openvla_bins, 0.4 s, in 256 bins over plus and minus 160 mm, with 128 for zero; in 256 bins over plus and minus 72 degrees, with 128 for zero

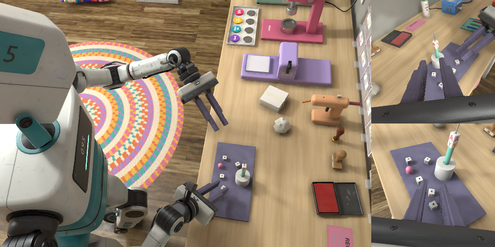R 114 211 1112, 61 -19 77, 72 55 -43, 25. L 112 4 1101, 52 85 -2, -83 50 -24, 25. Base. Camera 1111, -9 -54 -84

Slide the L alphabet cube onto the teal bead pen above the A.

135 133 147 128 128 128 50 128 128 128 128 128 128 50 128 128 128
